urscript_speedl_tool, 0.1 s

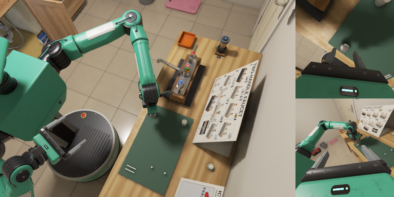R -337 757 247, 61 35 71, 68 23 -69, 110. L -54 1070 453, -1 100 0, 11 0 -99, 56. Base. Camera 1937, -7 90 44, 100 7 0

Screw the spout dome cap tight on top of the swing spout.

speedl(in_tool([0.000, 0.000, 0.000, 0.00, 0.00, 0.00]), a=5) # right
rq_move(0) # right
speedl(in_tool([0.001, -0.003, 0.060, 0.00, 0.00, 0.00]), a=5) # left
rq_move(125) # left
set_base([0.000, 0.000, 0.00])
